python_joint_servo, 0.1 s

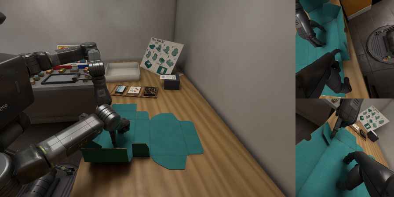R joints 85 27 -81 82 98 -59 -35, 538 -14 17, 0 1 -100, 11 99 1, 67, tips 16 5 124, 24 86 126, 6 86 125, -10 41 61, -21 40 56. L joints 103 46 -95 115 91 -80 7, 409 168 58, -23 44 -87, -40 77 50, 57, tips 16 -19 106, 28 -138 102, 6 -44 74, -10 -40 66, -21 -39 59. Torso joints 188. Base. Camera 695 -546 539, -3 86 -51, 100 3 -1
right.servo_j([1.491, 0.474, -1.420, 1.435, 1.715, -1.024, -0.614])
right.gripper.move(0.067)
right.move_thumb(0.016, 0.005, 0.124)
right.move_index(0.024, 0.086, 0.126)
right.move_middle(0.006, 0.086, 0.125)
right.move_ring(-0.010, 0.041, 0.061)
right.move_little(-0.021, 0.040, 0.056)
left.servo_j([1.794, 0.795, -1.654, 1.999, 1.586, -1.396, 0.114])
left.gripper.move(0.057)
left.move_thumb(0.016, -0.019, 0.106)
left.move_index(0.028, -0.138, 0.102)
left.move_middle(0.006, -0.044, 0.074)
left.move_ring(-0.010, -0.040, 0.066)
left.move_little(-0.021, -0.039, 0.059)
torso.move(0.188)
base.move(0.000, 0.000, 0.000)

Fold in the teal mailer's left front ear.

right.servo_j([1.470, 0.478, -1.423, 1.434, 1.713, -1.009, -0.629])
right.move_thumb(0.015, 0.006, 0.124)
right.move_index(0.024, 0.088, 0.126)
right.move_middle(0.006, 0.088, 0.126)
right.move_ring(-0.010, 0.040, 0.063)
right.move_little(-0.021, 0.040, 0.058)
left.servo_j([1.816, 0.837, -1.630, 1.921, 1.631, -1.435, -0.009])
left.gripper.move(0.031)
left.move_thumb(0.016, -0.019, 0.107)
left.move_index(0.015, -0.084, 0.116)
